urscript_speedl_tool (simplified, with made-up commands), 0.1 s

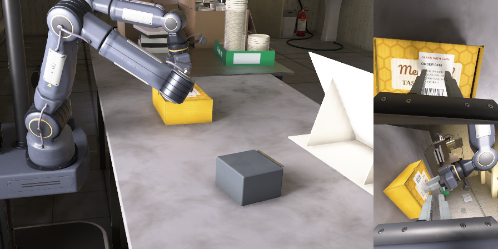R -15 361 1375, 1 17 99, 24 -96 16, 12. L 3 433 1547, 17 99 4, 24 0 -97, 36. Base. Camera 532, 1 35 94, 100 -2 0

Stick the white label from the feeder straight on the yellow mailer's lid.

right: speedl(in_tool([-0.006, 0.016, -0.024, 0.03, 0.00, 0.01]), a=5)
right: rq_move(134)
left: speedl(in_tool([-0.008, 0.003, 0.016, 0.00, 0.00, 0.00]), a=5)
left: rq_move(171)
set_base([0.000, 0.000, 0.00])
